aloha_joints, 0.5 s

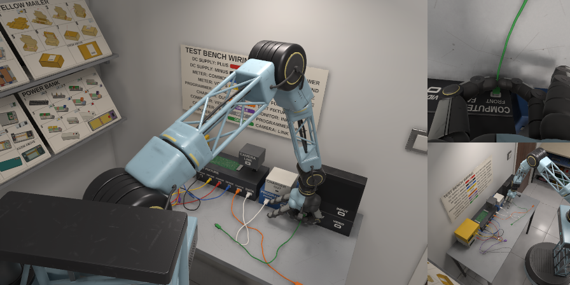R joints 36 62 -7 96 39 17 -149, 613 -450 31, 17 -3 -99, 29 96 2, 0, tips 0 -15 158, 30 117 163, 0 7 160, -30 129 153. Torso joints 678. Base. Camera -402 -237 975, 85 12 -52, 15 -99 2
[0.629, 1.083, -0.116, 1.682, 0.688, 0.289, -2.605, 0.00, 0.000, -0.015, 0.158, 0.030, 0.117, 0.163, 0.000, 0.007, 0.160, -0.030, 0.129, 0.153, 0.678, 0.000, 0.000, 0.000]

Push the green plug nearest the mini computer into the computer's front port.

[0.633, 1.082, -0.106, 1.681, 0.685, 0.274, -2.617, 0.00, 0.000, -0.013, 0.156, 0.030, 0.117, 0.163, 0.000, 0.002, 0.157, -0.030, 0.129, 0.153, 0.678, 0.000, 0.000, 0.000]
